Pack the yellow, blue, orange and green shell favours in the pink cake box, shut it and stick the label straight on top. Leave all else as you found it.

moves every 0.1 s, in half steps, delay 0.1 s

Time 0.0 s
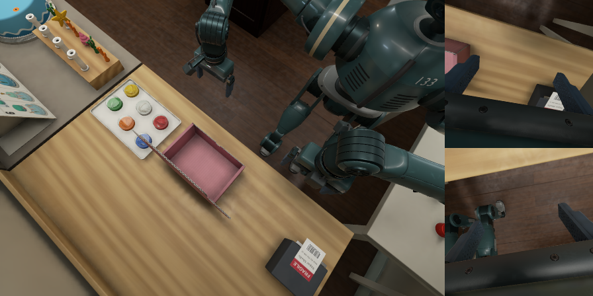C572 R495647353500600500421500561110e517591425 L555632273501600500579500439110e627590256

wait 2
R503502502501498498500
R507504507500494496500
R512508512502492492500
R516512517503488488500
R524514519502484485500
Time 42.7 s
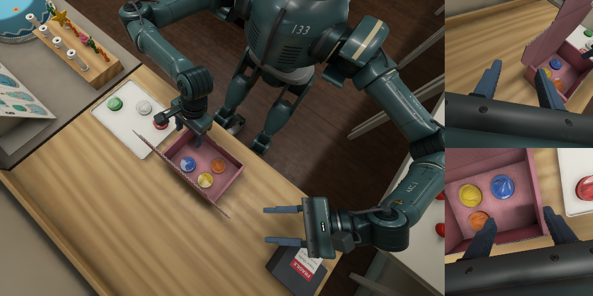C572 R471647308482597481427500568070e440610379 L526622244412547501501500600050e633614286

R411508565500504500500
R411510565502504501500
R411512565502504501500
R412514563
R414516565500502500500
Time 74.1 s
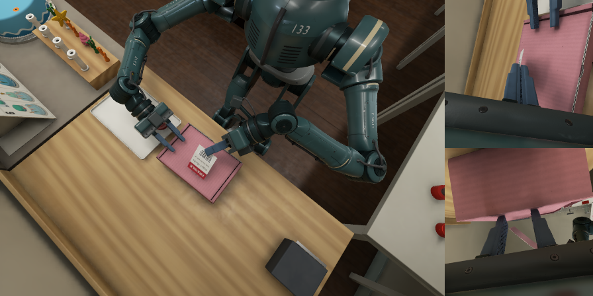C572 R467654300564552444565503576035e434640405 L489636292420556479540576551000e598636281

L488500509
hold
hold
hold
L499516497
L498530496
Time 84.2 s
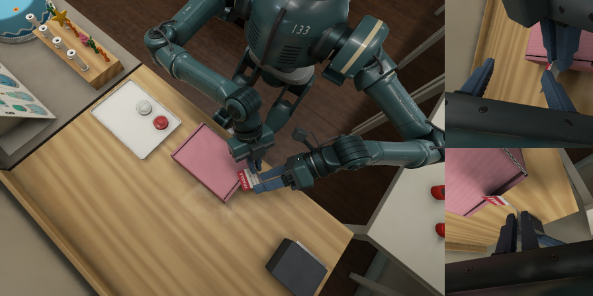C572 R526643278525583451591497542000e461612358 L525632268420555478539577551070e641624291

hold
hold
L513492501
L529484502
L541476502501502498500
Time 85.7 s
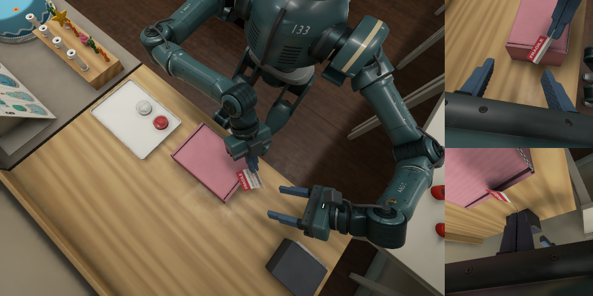C572 R524641278527578444587505549000e457613361 L536635256426560531555526579070e629627285

R486486501479484508500 L499516471539508493500
R486486501479484508500 L500512477531506495500
R486486501480482506500 L500508484521504496500
R486486501480482506500 L499504490511502497500
R486486501480484506500
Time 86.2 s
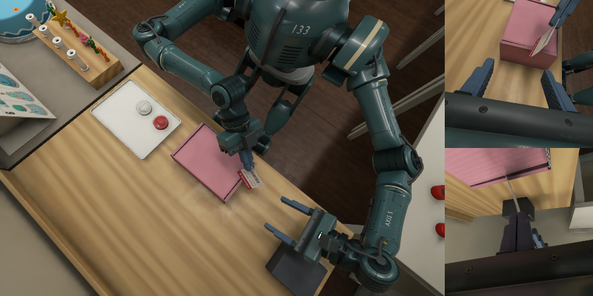C572 R520637278532568434577521560000e451615367 L536637250431552550560503580070e617628281

R489488503482486506500
R492490502485490505500
hold
R498498499497498501500
hold
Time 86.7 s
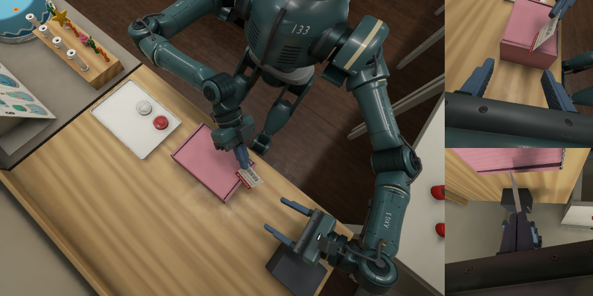C572 R518635279535562430572531563000e448616370 L536637250431553550560503580070e617628281

hold
R486496508495496501500 L500500500500500500460
R469492516488490504500 L499500502500500500460
R451490526482486506500e458506554 L487500511500500500460
R442492530479484508500 L472500523500500500460e500500500
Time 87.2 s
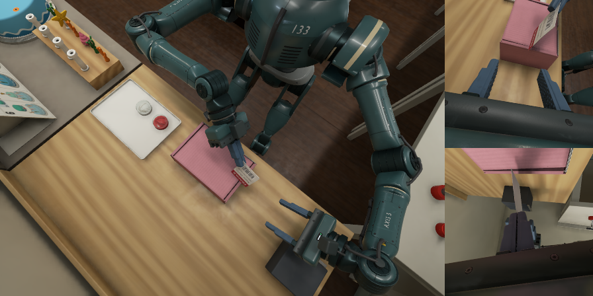C572 R512634282538558427567537564000e442617376 L535638251431553550560503580050e617629281

R436496531481484507500 L457502532500500500460e496500500
R435502533482486506500 L448500539500500500467e491500499
R438508532485488505500 L442506542
R439508531485490505500 L442502542
R451506526489490503500 L443504543
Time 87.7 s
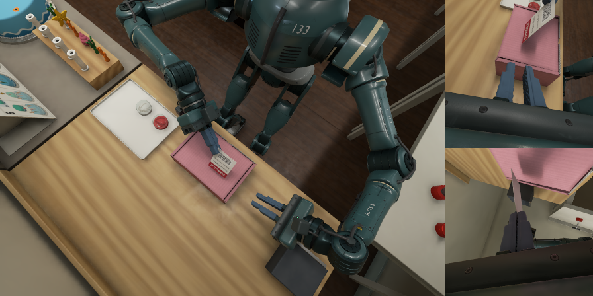C572 R495634290544548424556551565000e433621395 L521638261431553550560503580006e614629281

R465506519493494503500 L443502543
R481504507496496502500 L442502542
L444502541
L456502534
R500500500 L469502523
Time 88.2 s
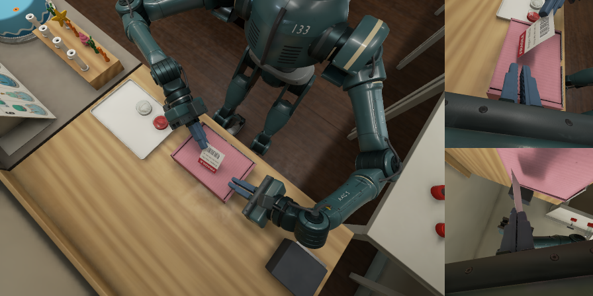C572 R490635293546546424553554565000e431623400 L507639272431553550560503580006e607631280

L483500513
hold
hold
hold
R497514498498506499500
R495526497497510498500
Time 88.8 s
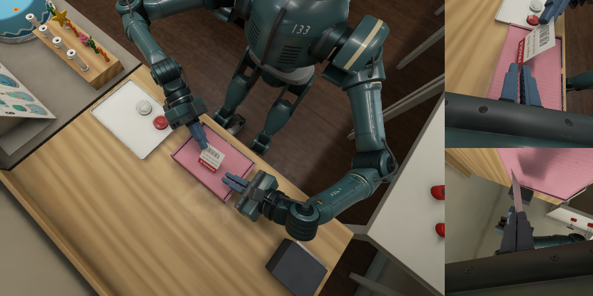C572 R490635292546546423554554564000e431623400 L504639273431553550560503580006e605632280

R497532501498508499500
R503530507497506501500
R508526510
R511524513
R511524513
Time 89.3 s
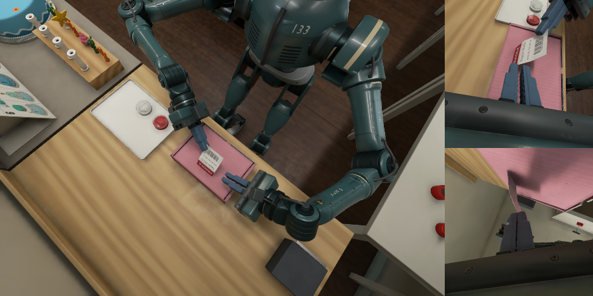C572 R490643294541544420558556560000e431628403 L504639273431553550560503580006e605632280

R511524513
R510524511
R508522510
hold
R502504501
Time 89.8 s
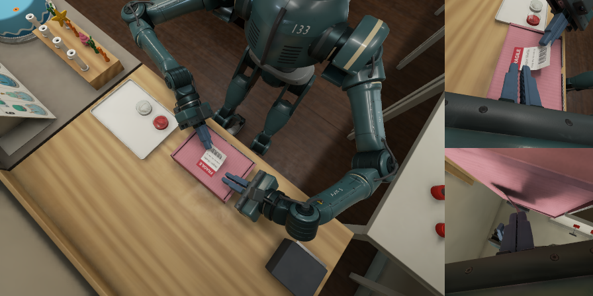C572 R493649297541544420557556560000e431631405 L504639273431553550560503580006e605632280

hold
hold
L487508511
L471520524
L457530537
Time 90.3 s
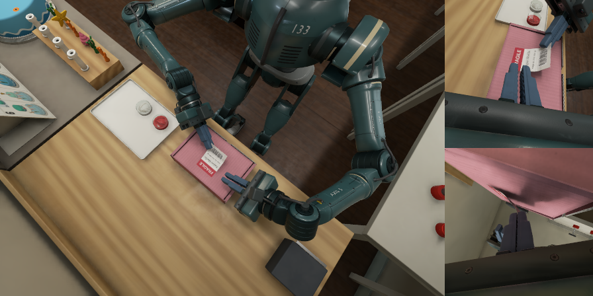C572 R493649297541544420557556560000e431631405 L503640275431553550560503580006e604633280

L449534541
R498500499 L448538543
R497502498 L453538539
R497502498 L467536527
R499502497 L483532513
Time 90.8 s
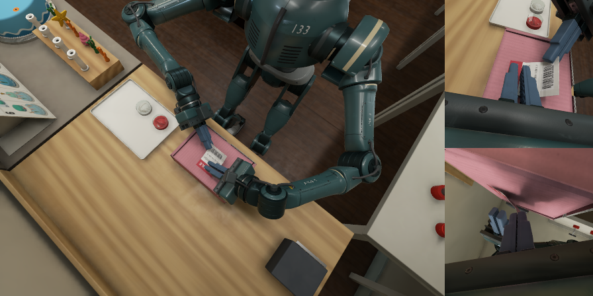C572 R492649296541544420557556560000e431631405 L490649285431553550560503580006e597638281

R499502497 L492530505
L497526501
L500516500
hold
hold
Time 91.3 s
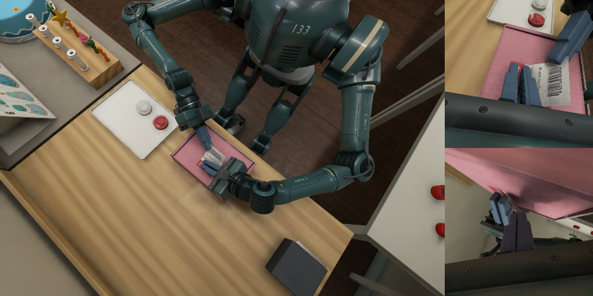C572 R492650296541544420557556560000e432632404 L488654286431552550560503580006e596640282

hold
R500500500501500498516
hold
R500500500500500500500
hold
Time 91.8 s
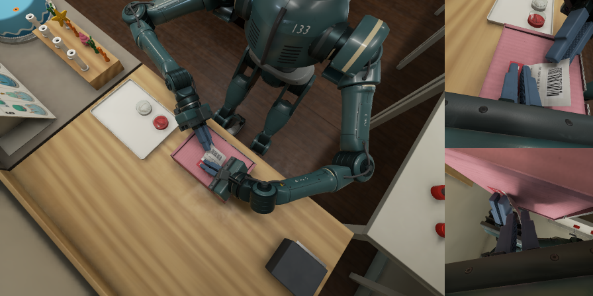C572 R492650296541544420558555560016e432632404 L488654286430552550560503580006e596640282

R500496504
R503488511
R506482518
R506480520
R506478525
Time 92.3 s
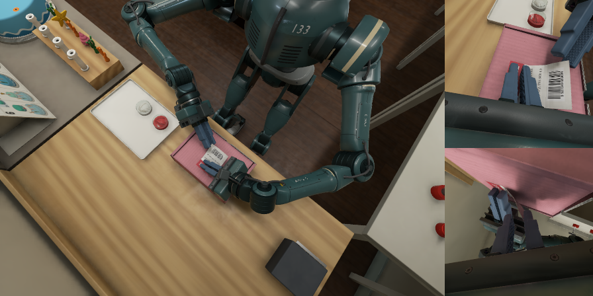C572 R493647299541544420558555560016e431630406 L488654286430552550560503580006e596640282

R500474531
R489468538
R470466545
R458464549
R455464550
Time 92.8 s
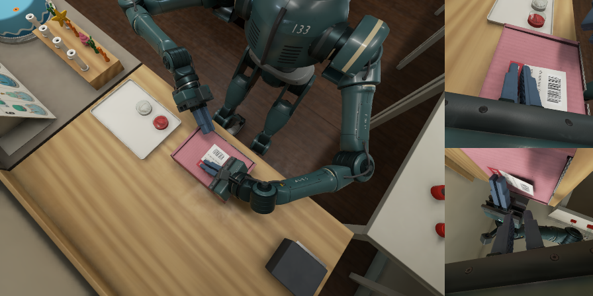C572 R490639309541544420558555560016e428625418 L488654286430552550560503580006e596640282

R460470543
R469478532
R481486519e500482531
R491494506e500488512
R497500501
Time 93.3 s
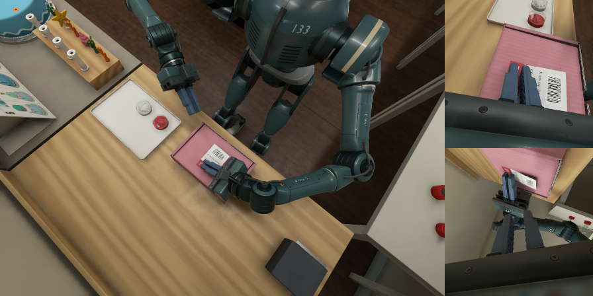C572 R482632318541544420558555560016e428620429 L488654286430552550560503580006e596640282

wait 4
R499502497
hold
hold
hold
R488494512500500500540 L502498501
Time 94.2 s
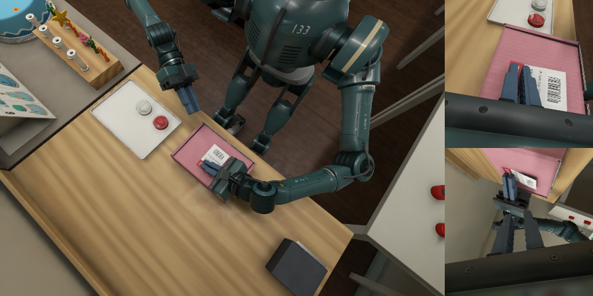C572 R481632318541544420558555560016e428620429 L488654286430552550560503580006e596640282

R477488526500500500540 L505486503
R467484539500500500540 L513478513498500499500
R464482544502500501540 L525480520
R467484539500500500534 L529498522
R475488529 L525514517
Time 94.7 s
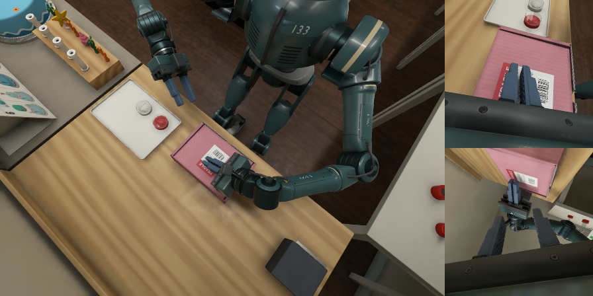C572 R474628327541544420558555560050e430618442 L492651289431553550560503580006e601639282

R485494517 L514524511
L505522503
R498500499 L502516501
L500508500
L502498501
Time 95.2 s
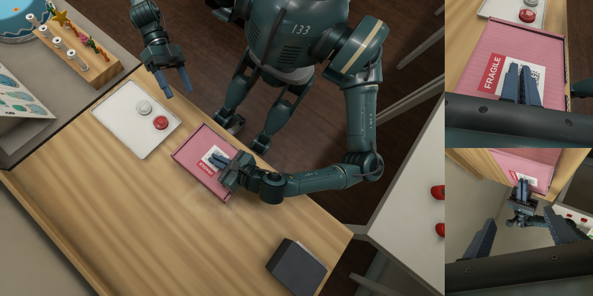C572 R472627330541543420558555560070e431618445 L494654291431552550560504580006e604641283

L503488502
L512480512
L521480522
L524498526e529492502
L520514521
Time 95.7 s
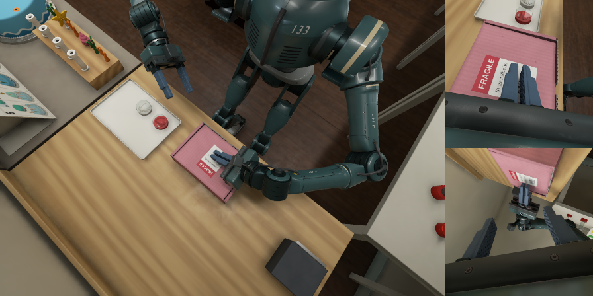C572 R471627330541544420558555560070e431617445 L498651295431553549560503580006e608639282

L512522512
L506522506
L502516501
hold
hold
